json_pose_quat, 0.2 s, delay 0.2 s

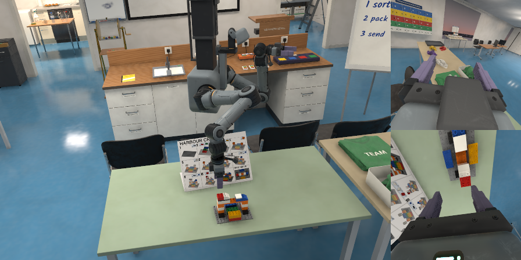R 210 -646 964, 0 0 -100, 40 -92 0, 70. L 518 127 1421, 99 -15 2, -15 -99 3, 94. Base. Camera 518 -1903 2014, -27 82 -50, 96 28 -6
{"right": {"position": [0.210, -0.646, 0.964], "rotation": [0.002, 0.979, 0.202, 0.000], "gripper": 0.070}, "left": {"position": [0.518, 0.127, 1.421], "rotation": [0.065, 0.700, -0.045, 0.710], "gripper": 0.094}, "base": [0.000, 0.000, 0.000]}

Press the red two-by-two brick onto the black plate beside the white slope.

{"right": {"position": [0.207, -0.637, 0.973], "rotation": [0.000, 0.979, 0.202, -0.001]}}
